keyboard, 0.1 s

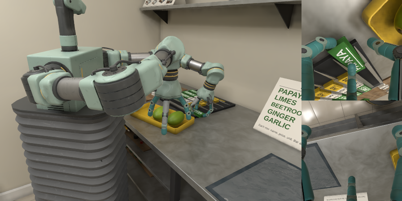R 58 336 688, 0 100 0, 20 0 98, 142, tips 0 -82 147, 71 41 147, -71 41 147. L 254 476 1074, -26 95 16, -84 -14 -52, 62, tips 0 39 147, 33 -19 146, -34 -19 146. Base. Camera 523, 0 36 93, 100 0 0

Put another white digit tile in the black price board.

L> a8 f1 w13
